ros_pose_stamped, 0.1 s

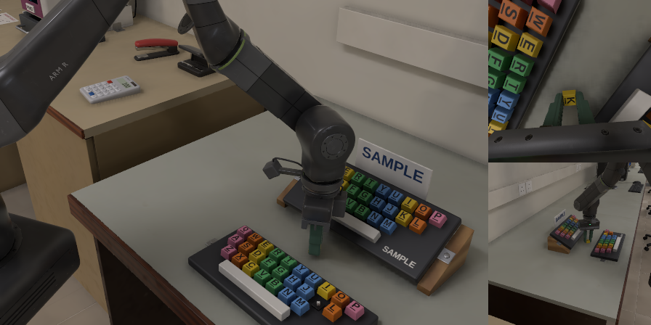R 353 -503 22, 0 0 -100, 99 13 0, 20. Base. Camera -381 -640 654, 79 30 -53, 35 -94 0
pose: {position: {x: 0.3526, y: -0.5026, z: 0.0225}, orientation: {x: 0.661, y: 0.751, z: 0.001, w: 0.001}}
gripper: {position: 0.0203}
base: {forward: 0.0000, left: 0.0000, turn_left: 0.000}

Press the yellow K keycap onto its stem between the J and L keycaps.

pose: {position: {x: 0.3416, y: -0.5051, z: 0.0450}, orientation: {x: 0.679, y: 0.734, z: 0.001, w: 0.000}}
gripper: {position: 0.0000}
